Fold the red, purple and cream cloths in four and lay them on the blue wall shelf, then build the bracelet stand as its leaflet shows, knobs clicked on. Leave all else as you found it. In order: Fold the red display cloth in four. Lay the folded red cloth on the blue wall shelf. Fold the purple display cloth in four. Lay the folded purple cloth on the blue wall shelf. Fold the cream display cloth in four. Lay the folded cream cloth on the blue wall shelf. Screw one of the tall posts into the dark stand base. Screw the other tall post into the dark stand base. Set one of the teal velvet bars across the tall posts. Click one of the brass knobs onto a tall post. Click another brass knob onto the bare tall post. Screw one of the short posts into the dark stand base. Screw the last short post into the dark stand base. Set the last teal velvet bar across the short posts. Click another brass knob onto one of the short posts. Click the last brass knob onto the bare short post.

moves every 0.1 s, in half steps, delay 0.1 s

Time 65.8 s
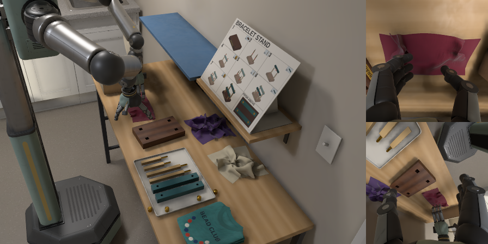C538 R450726552503597525401500511126t500424645i523574647m500574647r477574647e447619468 L443756640500600500470500595059t500539645i523463647m500462647r477463646e405637683

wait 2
L496500502
R496498504 L494500503
hold
L497498503
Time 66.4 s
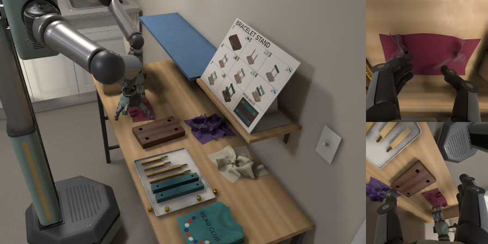C538 R450725552503597525401500512126t500424645i523574647m500574647r477574647e447619468 L443757640500600500470500595059t500539645i523463647m500462647r477463646e405637683

hold
hold
L497502500
L499506501
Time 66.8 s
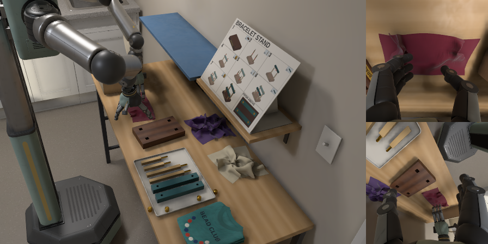C538 R450725552503597525401500512126t500424645i523574647m500574647r477574647e447619468 L443756641500600500470500595059t500539645i523463647m500462647r477463646e404637683

L499512501
L500518503
L501524501
L501530501
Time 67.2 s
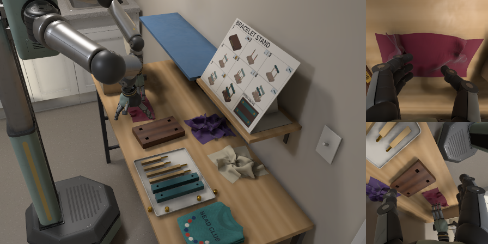C538 R450725552503597525401500512126t500424645i523574647m500574647r477574647e447619468 L443760641500600500470500595059t500539645i523463647m500462647r477463646e405639682

L500532503
L499532501e505520480
L497528500e505514483
L499520501
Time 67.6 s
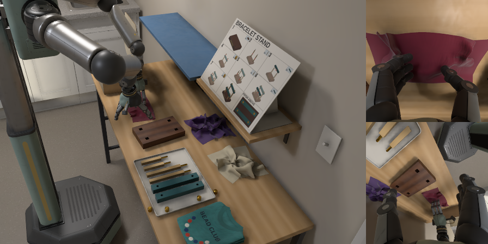C538 R450725552503597525401500512126t500424645i523574647m500574647r477574647e447619468 L444767641500600500470500595059t500539645i523463647m500462647r477463646e405643679

R497498500 L499512501
L497506500
L496504502
hold
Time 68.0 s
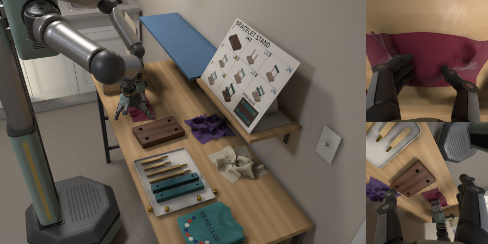C538 R450725552503597525401500512126t500424645i523574647m500574647r477574647e447619468 L444770641500600500470500595059t500539645i523463647m500462647r477463646e405645678

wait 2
L499500501
L499502501
L497504500
L497504500
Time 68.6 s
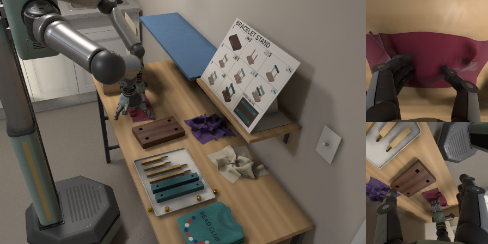C538 R450725552503597525401500512126t500424645i523574647m500574647r477574647e447619468 L444770641500600500470500595059t500539645i523463647m500462647r477463646e405646677

L497502500
hold
hold
hold
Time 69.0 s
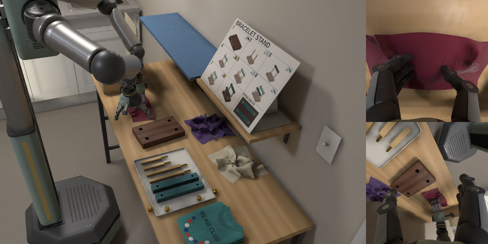C538 R450725552503597525401500512126t500424645i523574647m500574647r477574647e447619468 L444771641500600500470500595059t500539645i523463647m500462647r477463646e405646677

hold
hold
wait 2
L499500501
L499502501
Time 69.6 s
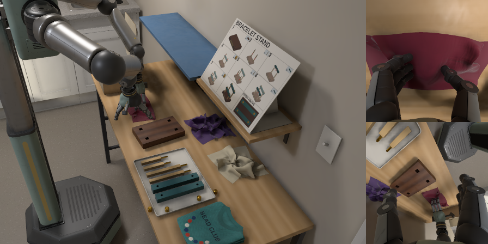C538 R450725552503597525401500512126t500424645i523574647m500574647r477574647e447619468 L444771641500600500470500595059t500539645i523463647m500462647r477463646e405646677

L497502500
hold
Li500499500
hold
Lt500501499
hold
Lm500499500
hold
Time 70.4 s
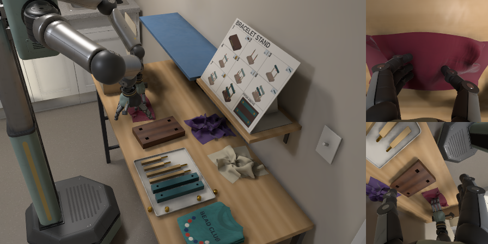C538 R450725552503597525401500512126t500424645i523574647m500574647r477574647e447619468 L444772641500600500470500595060t500540644i523462646m500462646r477463646e405647677

Li500499500
L497502500
hold
L497502500
Lr500499500
Lt500500501i500498501
hold
Lm500499501
Lr500499501
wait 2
Li500498500
Lt500499500m500498500r500499500
hold
Li500499500m500500499r500501500
Lt500496500i500504500m500505500r500504500
Lt500495500i500505500r500505500
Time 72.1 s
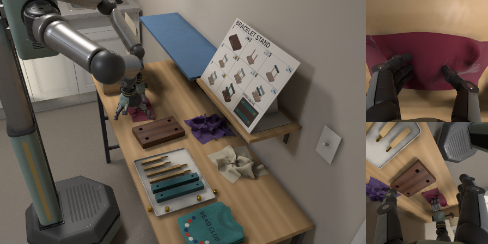C538 R450725552503597525401500512126t500424645i523574647m500574647r477574647e447619468 L444772641500600499470501595060t500540645i523462647m500462646r477462647e405647677

Li500505500m500505500r500505500
Lt500495500i500505500m500505500r500505500
Lt500495500i500505500m500505500r500505500
Lt500495500i500505500m500505500r500505500
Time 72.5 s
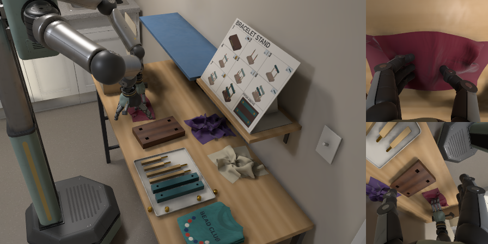C538 R450725552503597525401500512126t500424645i523574647m500574647r477574647e447619468 L444772641500600500470500595051t500536645i523467647m500467647r477467647e405647677

Lt500495500i500505500m500505500r500505500
Lt500494500i500505500m500505500r500505500
Lt500494500i500505500m500505500r500506500
Lt500494500i500505500m500505500r500505500
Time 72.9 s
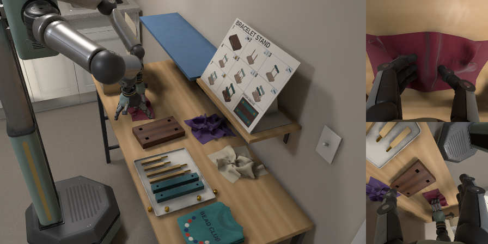C538 R450725552503597525401500512126t500424645i523574647m500574647r477574647e447619468 L444772641500600500470500595041t500532645i523472647m500473647r477472647e405647677

Lt500494500i500505500m500505500r500505500
Lt500494500i500505500m500505500r500505500
Lt500494500i500505500m500505500r500505500
Lt500494500i500505500m500505500r500505500
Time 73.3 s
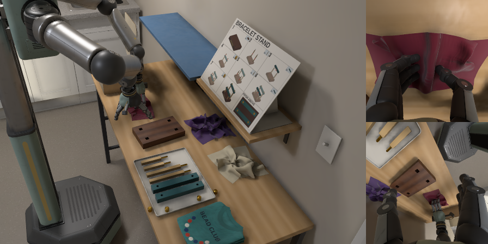C538 R450725552503597525401500512126t500424645i523574647m500574647r477574647e447619468 L444772641500600500470500595031t500526645i523478647m500478647r477478647e405647677

Lt500494500i500505500m500505500r500505500
Lt500494500i500505500m500505500r500505500
Lt500494500i500505500m500505500r500505500
Lt500494500i500505500m500505500r500505500
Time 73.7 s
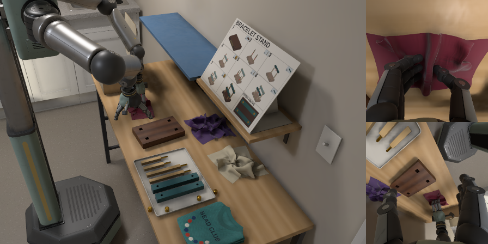C538 R450725552503597525401500512126t500424645i523574647m500574647r477574647e447619468 L444772641500600500470500595020t500521645i523483647m500484647r477483647e405647677

Lt500494500i500505500m500505500r500505500
Lt500494500i500505500m500505500r500505500
Lt500494500i500505500m500505500r500506500
Lt500494500i500505500m500505500r500506500
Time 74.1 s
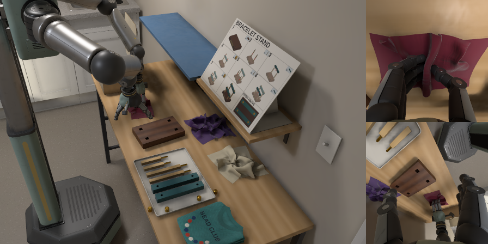C538 R450725552503597525401500512126t500424645i523574647m500574647r477574647e447619468 L444772641500600500470500595008t500515645i523489647m500489647r477489647e405647677

Lt500494500i500505500m500506500r500506500
Lt500499500i500505500m500506500r500506500
Li500505500m500502499r500506499
Lt500499499i500506500r500506499
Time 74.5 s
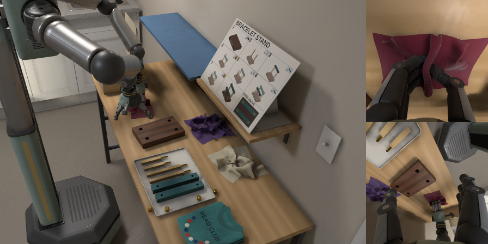C538 R450725552503597525401500512126t500424645i523574647m500574647r477574647e447619468 L444771641500600500470500595004t500513646i523494647m500491648r477495647e405647677

Lt500496498i500501499m500504498r500502499
Lt500491497i500503498m500507498r500503498
Lt500487495i500504497m500509497r500505497
Lt500485493i500506497m500510496r500506497
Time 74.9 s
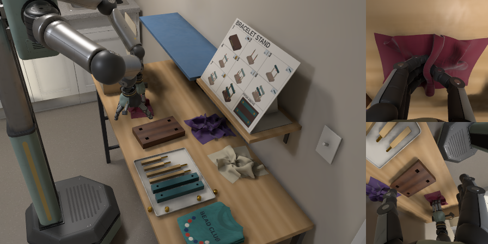C538 R450725552503597525401500512126t500424645i523574647m500574647r477574647e447619468 L444772641500600500470500595003t500512645i523496646m500492647r477498646e405647677

hold
Lt500487494
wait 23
L497500503
L497496503
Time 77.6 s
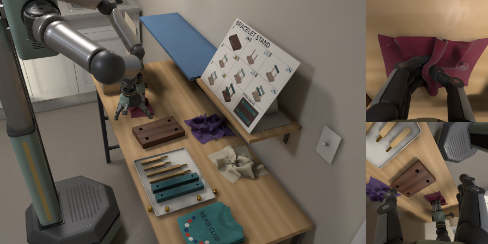C538 R450725552503597525401500512126t500424645i523574647m500574647r477574647e447619468 L444772641500600500470500595001t500510645i523498645m500491647r477500645e405647677

L497486503
L496474502
L497464500
L497456500
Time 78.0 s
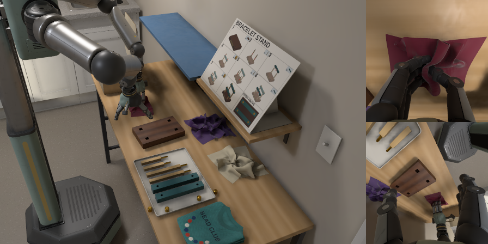C538 R450725552503597525401500512126t500424645i523574647m500574647r477574647e447619468 L444768641500600500470500595001t500510644i523500645m500491647r477501645e405645678

L499452501
L496454502
L499454501
L497454503e505468510
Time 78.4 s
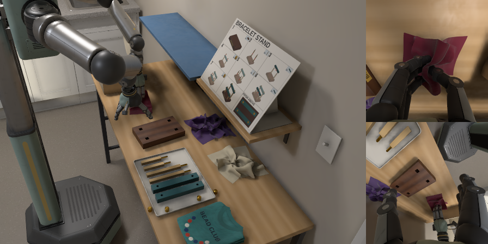C538 R450725552503597525401500512126t500424645i523574647m500574647r477574647e447619468 L444758641500600500470500595001t500509644i523500645m500491647r477501645e405639682

L497454500
L494454500
L494454500
L496454502
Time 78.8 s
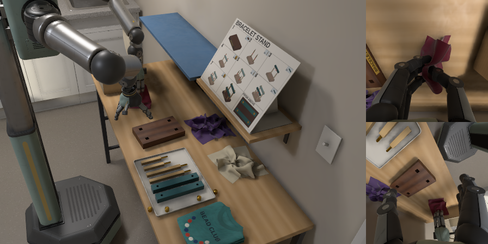C538 R450725552503597525401500512126t500424645i523574647m500574647r477574647e447619468 L443748641500600500470500595001t500509644i523500645m500491647r477501644e405633685

L496454499
L497454500
L494454500
L492454500
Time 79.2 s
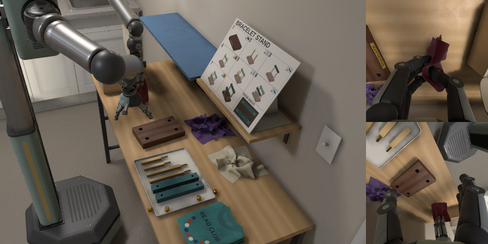C538 R450725552503597525401500512126t500424645i523574647m500574647r477574647e447619468 L443738641500600500470500595001t500509644i523500645m500491647r477502644e404627688

L493454499e503470503
L494456500e502466504
L494462500e501478501
L494470500e499484504
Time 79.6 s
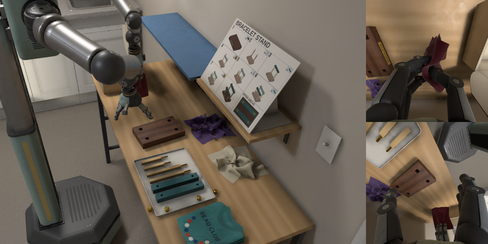C538 R450725552503597525401500512126t500424645i523574647m500574647r477574647e447619468 L442729640500600500470500595001t500509644i523500645m500491647r477502644e403620690

L496480502
L494488500
hold
hold
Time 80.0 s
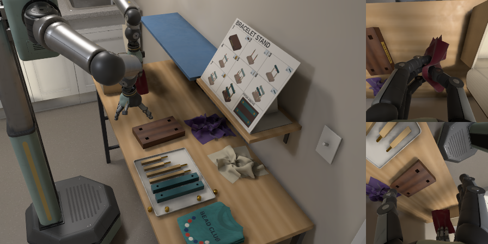C538 R450725552503597525401500512126t500424645i523574647m500574647r477574647e447620468 L442725640500600500470500595001t500509644i523500645m500491647r477502644e403617691

hold
hold
hold
hold
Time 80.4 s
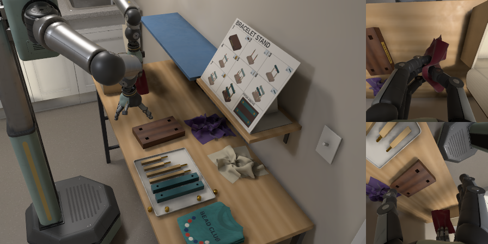C538 R450725552503597525401500512126t500424645i523574647m500574647r477574647e447620468 L442725640500600500470500595001t500509644i523500645m500491647r477502644e403617691

hold
hold
hold
hold
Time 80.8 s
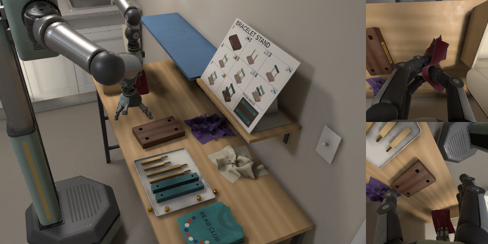C538 R450725552503597525401500512126t500424645i523574647m500574647r477574647e447620468 L442725640500600500470500595001t500509644i523500645m500491647r477502644e403617691

hold
hold
hold
hold
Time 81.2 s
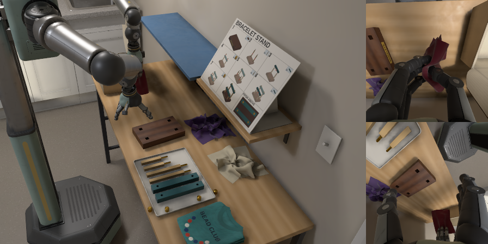C538 R450725552503597525401500512126t500424645i523574647m500574647r477574647e447620468 L442725640500600500470500595001t500509644i523500645m500491647r477502644e403617691

hold
L497492500501502499500
L497486500501506499500
L499474499501512499500
L499464499501518499500
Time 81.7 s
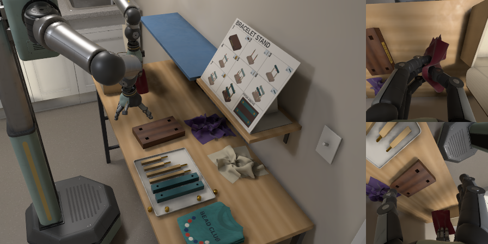C538 R450725552503597525401500512126t500424645i523574647m500574647r477574647e447620468 L442724640501600500472500596001t500509644i523500645m500491647r477502644e403616691

L501452496501524499500
L503442494503528497500
L504438496503530497500
L504438496503532497500
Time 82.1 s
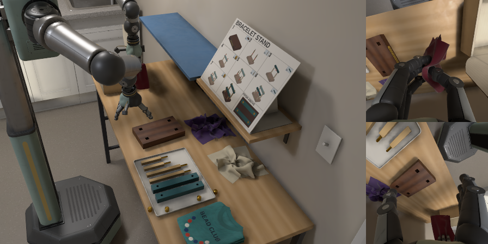C538 R450725552503597525401500512126t500424645i523574647m500574647r477574647e447620468 L443714639502600502488499599001t500509644i523500645m500491647r477502644e403610691

L504438496504532498500e501450490
L505438494504532498500
L508440494503532497500
L508442494503532497500e494448492
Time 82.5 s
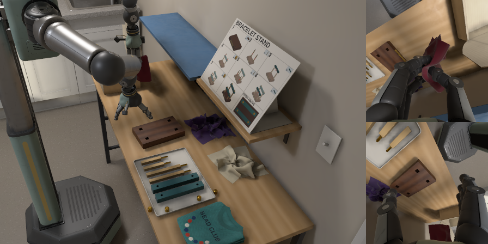C538 R450725552503597525401500512126t500424645i523574647m500574647r477574647e447620468 L445701638505600503512496599001t500509644i523500645m500491647r477502644e402599690

L508442497503530497500e494436483
L510442495504530496500e492442485
L513438495507530496500e494452483
L518436495508530494500e497458480
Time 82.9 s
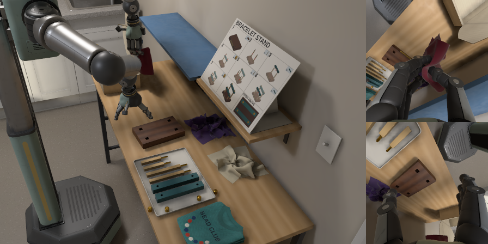C538 R450725552503597525401500512126t500424645i523574647m500574647r477574647e447620468 L447689637508600504535494593001t500509644i523500645m500491647r477502644e401587687

L525436496508530494500e495458479
L532434498510530493500
L538432500510530493500
L542432502510528493500
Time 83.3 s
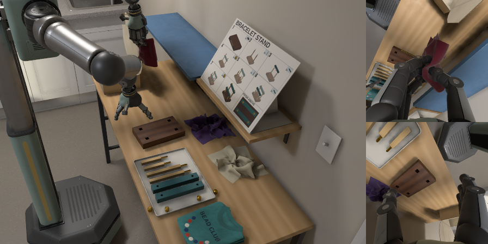C538 R450726552503597525401500512126t500424645i523574647m500574647r477574647e447620468 L453675636514599508555486582001t500509644i523500645m500491647r477502644e399578683

L544440503510528493500
L548446504510530493500
L550454508510530493500
L550464511510528493500
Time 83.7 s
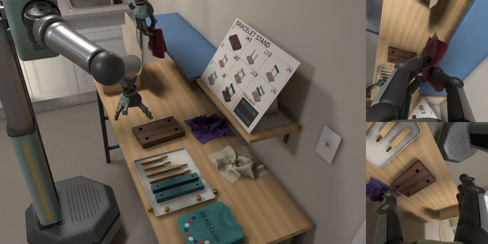C538 R450725552503597525401500512126t500424645i523574647m500574647r477574647e447620468 L464662636521597511571477567001t500509644i523500645m500491647r477502644e399571678

L548476513510524493500
L550486514508518491500e509494478
L557490518508514491500
L560490521508512491500
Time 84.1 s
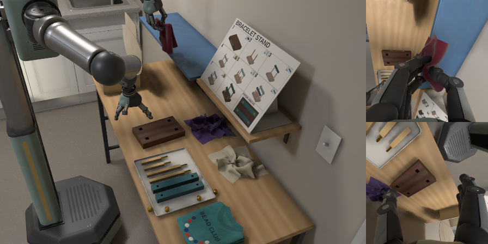C538 R450725552503597525401500512126t500424645i523574647m500574647r477574647e447620468 L476656639528595513580469551001t500509644i523500645m500490647r477502644e400568674

L564492522507510490500
L567492525508510488500
L567494528510510490500
L567496528508510491500
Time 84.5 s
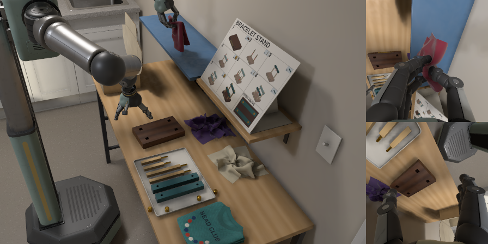C538 R450725552503597525401500512126t500424645i523574647m500574647r477574647e447620468 L491654643535592516582461543001t500509644i523500645m500490647r477502644e403570669

L565498528507508490500
L562500528505504491500
L560502529504502493500
L562504528503502491500
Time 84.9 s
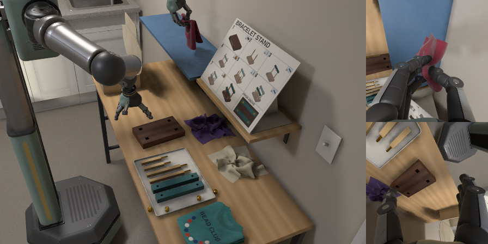C538 R450725552503597525401500512126t500424645i523574647m500574647r477574647e447620468 L506654650542589519582454536001t500509644i523500645m500490647r477502644e408574664

L562508528503500491500
L559510528503500491500
L550510523504500493500
L537508519503500494500
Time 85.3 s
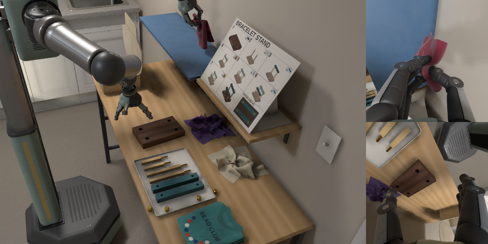C538 R450725552503597525401500512126t500424645i523574647m500574647r477574647e447620468 L520656656546586520579450534001t500509644i523500645m500490647r477502644e414582657

L523504511
L510502510
L502500504500500497500
hold
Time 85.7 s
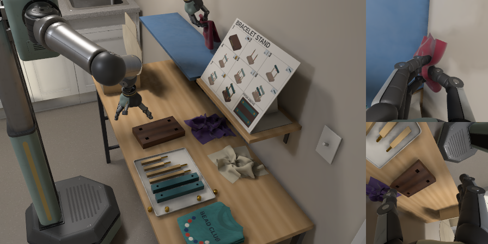C538 R450725552503597525401500512126t500424645i523574647m500574647r477574647e447620468 L527658658548585521578448534001t500509644i523500645m500490647r477502644e418587652

hold
hold
hold
hold
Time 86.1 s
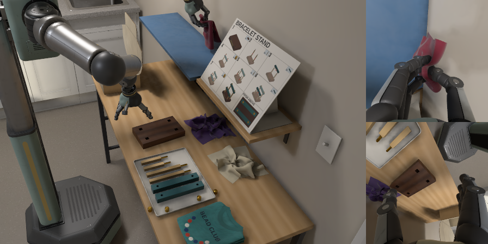C538 R450725552503597525401500512126t500424645i523574647m500574647r477574647e447620468 L527658659549585521578447534001t500509644i523500645m500490647r477502644e417587653

L494498503
hold
hold
L493498502
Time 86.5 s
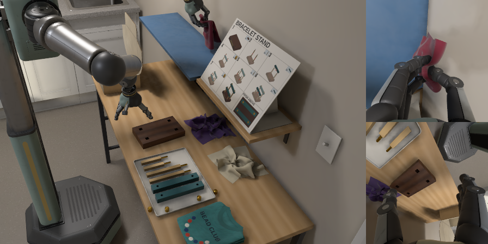C538 R450725552503597525401500512126t500424645i523574647m500574647r477574647e447620468 L528658659549585521578447534001t500509644i523500645m500490647r477502644e417587653

hold
hold
hold
hold
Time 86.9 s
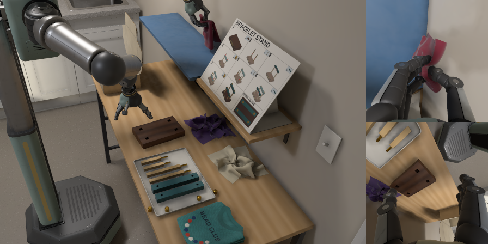C538 R450725552503597525401500512126t500424645i523574647m500574647r477574647e447620468 L527658659549585521578447534001t500509644i523500645m500490647r477502644e417587653

L494502500
L492504500
L487508499501500499500
L483512498
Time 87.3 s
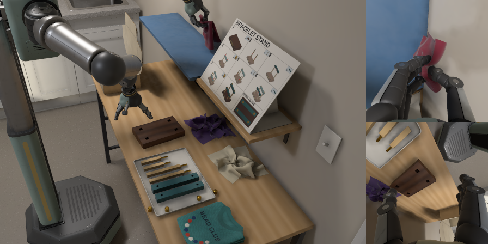C538 R450725552503597525401500512126t500424645i523574647m500574647r477574647e447620468 L527658659549585521578447534001t500509644i523500645m500490647r477502644e417587654

L479518494501500496500
L476520494501500496500
L474524492501500496500
L476524494501500496500
